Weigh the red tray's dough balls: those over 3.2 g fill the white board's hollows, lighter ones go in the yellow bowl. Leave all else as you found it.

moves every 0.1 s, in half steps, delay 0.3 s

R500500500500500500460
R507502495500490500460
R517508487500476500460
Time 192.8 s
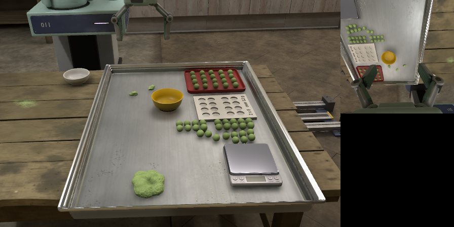C531 R482565437500600500400500497096e470514458

R534518469500462500460
R553528453500454500460
R572536438500452500460
R586542426500452500462
R591546421500452500500
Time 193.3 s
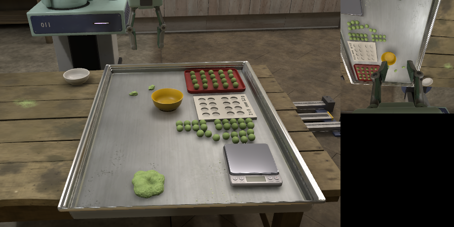C531 R487567433500600500402500480038e474516454

R594548417500452500500
R594548417500450500500
R596548417500450500500
R594548417500450500500
R594548417498452498500
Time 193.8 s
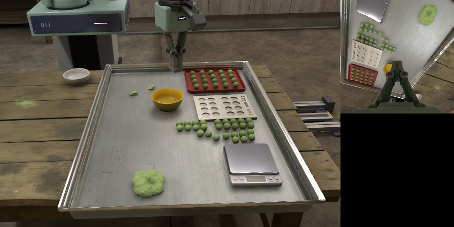C531 R503575419500600500412500452000e488522441

R594550417498452498500
R594548419500452498500
R594548419500452500500
R594548419500452500500
R594548419498450500500
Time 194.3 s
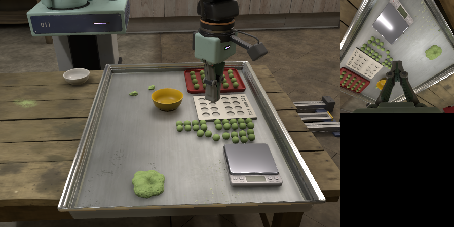C531 R523586400500600500437500423000e509532421

R594550419498450500500
R589554422500450500500
R584560428500452500500
R570566439500452498500
R553568454500452498500
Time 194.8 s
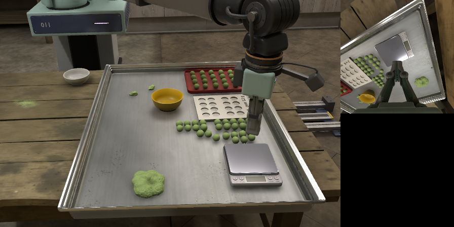C531 R542596384500600500467500406000e528540404

R533558471498460498500
R517548485498476500500
R507532495
hold
hold
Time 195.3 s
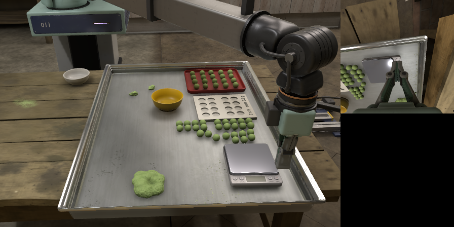C531 R552609375500600500496500400000e537551395

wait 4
R500502500
R500506498
R500510498500498500500
R500514498
R500514498
